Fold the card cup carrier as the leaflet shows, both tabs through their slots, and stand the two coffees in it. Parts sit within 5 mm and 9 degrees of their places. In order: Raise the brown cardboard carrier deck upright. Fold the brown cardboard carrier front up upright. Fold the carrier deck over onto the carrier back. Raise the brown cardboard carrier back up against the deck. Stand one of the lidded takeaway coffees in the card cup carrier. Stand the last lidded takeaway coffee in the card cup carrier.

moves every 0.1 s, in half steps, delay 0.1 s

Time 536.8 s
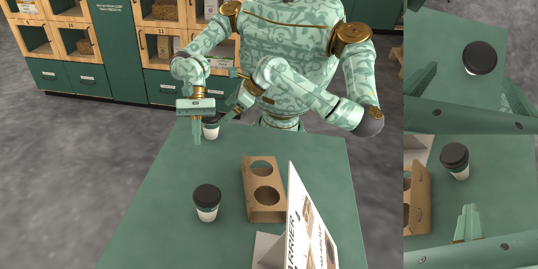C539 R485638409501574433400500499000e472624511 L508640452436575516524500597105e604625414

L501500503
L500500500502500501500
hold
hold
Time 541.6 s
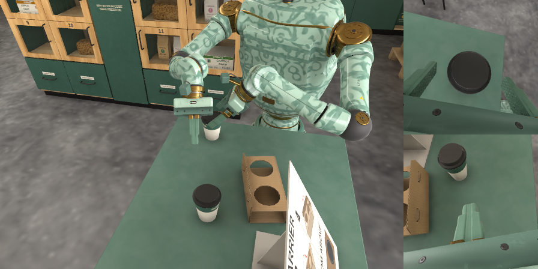C539 R484638409500574433400500500000e471624512 L500648455434573517525500597105e600630416

L482518506
L491510504
L496504502
hold
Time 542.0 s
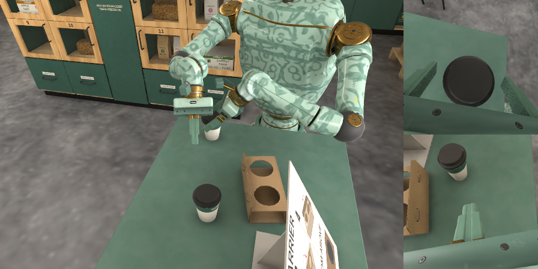C539 R484638409500574433400500499000e471624512 L497652456434573517525500597105e597632419

hold
L502498501500502500460
L502498501500502500460
L500498500500500500472
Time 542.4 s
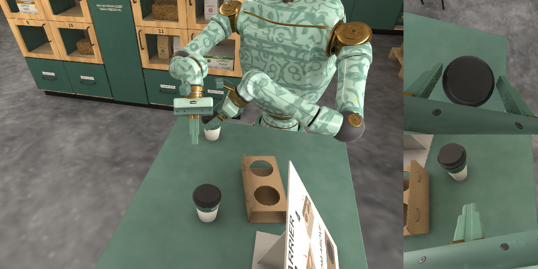C539 R484638409500574433400500499000e471624512 L497652456434573518526500597073e597632419

hold
hold
L500494500
L503486499
L509464494499498502500
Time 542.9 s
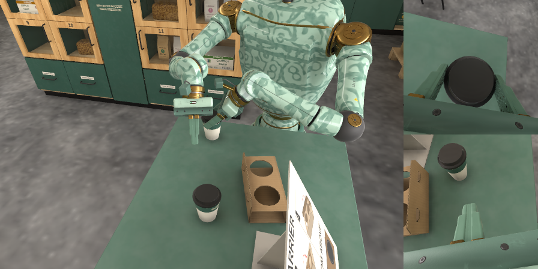C539 R484638409500574433400500499000e471624512 L497651456434573518526500597073e596632419

L522444483500494500500
L546442465500488500500
L564452446500484500500
L571458436500482500500
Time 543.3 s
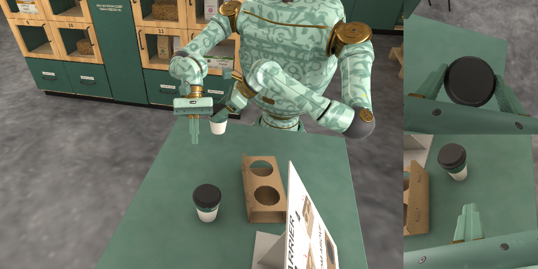C539 R484638409501574433400500499000e471624512 L506639449432573512517500598073e604625414

L568462432500480500500
L566464428500480500500
L563466422500480500500
L557470416500478500500
